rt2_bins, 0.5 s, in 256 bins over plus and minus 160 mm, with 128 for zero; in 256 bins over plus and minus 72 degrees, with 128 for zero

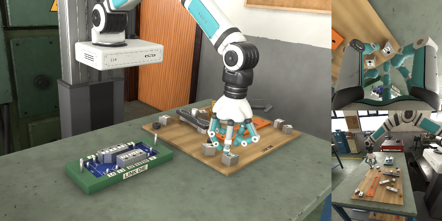R 724 -35 66, 0 0 -100, -3 -100 0, 35, tips 0 -41 146, 26 -8 108, 10 14 147, -11 15 147, -25 -9 108. Base. Camera 1150 -684 457, -68 64 -36, 67 74 6

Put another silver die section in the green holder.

0 129 127 128 128 128 128 198 128 132 128 128 128 128 129 130 128 127 129 128 128 128 128 128 128 128
